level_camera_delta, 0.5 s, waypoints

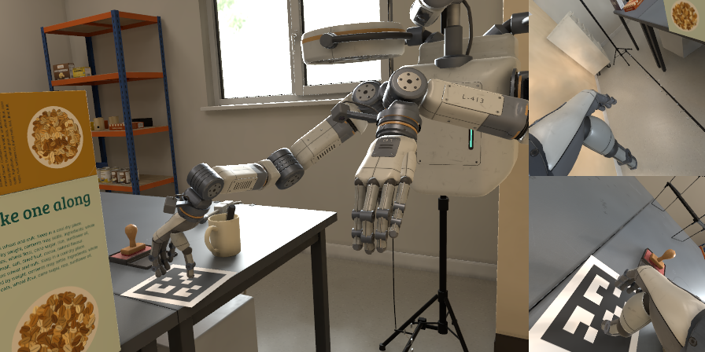R -224 369 953, 5 100 -4, -90 7 44, 67, tips 15 6 124, 21 88 125, 4 88 125, -12 88 121, -28 90 109. L 150 205 641, 0 100 0, 54 0 84, 96, tips 15 12 123, 21 -106 124, 4 -106 125, -13 -107 122, -28 -104 102. Camera 1136, -1 17 98, 100 7 0

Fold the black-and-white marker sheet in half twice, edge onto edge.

R500511500500500500501t500500500i500500500m500501500r500500500l500500500
